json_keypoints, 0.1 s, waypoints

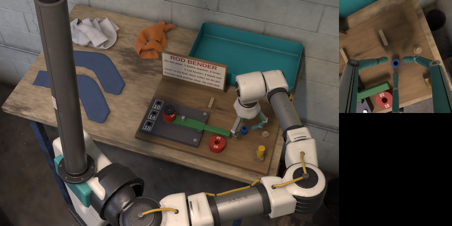R 611 -59 58, 20 9 -97, -40 -90 -17, 46, tips 0 -29 199, 25 15 199, -26 15 199. Camera -170 -567 1330, 39 46 -80, 75 -66 -1
{"arm": {"points": [586.3, -69.8, 175.5, 624.0, -29.2, 64.0, 597.7, -89.0, 53.0], "thumb": [0.0, -29.5, 199.4], "index": [25.3, 14.7, 199.2], "middle": [-25.6, 15.4, 199.4]}}

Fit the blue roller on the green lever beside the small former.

{"arm": {"points": [586.3, -69.2, 165.4, 623.0, -29.2, 53.3, 596.9, -89.3, 43.0], "thumb": [0.0, -29.2, 199.7], "index": [24.6, 13.7, 199.4], "middle": [-25.7, 15.4, 199.5]}}
